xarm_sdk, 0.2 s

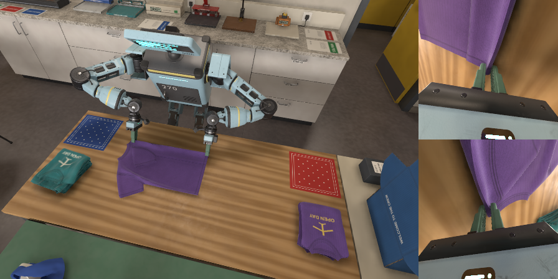R 423 -185 824, 47 -1 -88, 88 -1 47, 13. L 420 261 825, 47 0 -88, -88 0 -47, 13. Base. Camera 1240 407 1865, -66 -11 -74, -21 98 4
right.set_servo_cartesian([423.4, -185.0, 823.7, 151.7, 0.1, 89.5])
right.set_gripper_position(98)
left.set_servo_cartesian([420.2, 260.7, 825.3, -151.9, 0.1, -90.1])
left.set_gripper_position(97)
base.move(0.0, 0.0, 0.0)

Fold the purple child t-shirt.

right.set_servo_cartesian([423.0, -185.0, 825.7, 152.2, 0.1, 89.8])
right.set_gripper_position(185)
left.set_servo_cartesian([419.8, 260.7, 827.2, -152.6, 0.1, -90.1])
left.set_gripper_position(184)
base.move(0.1, -0.2, 0.0)
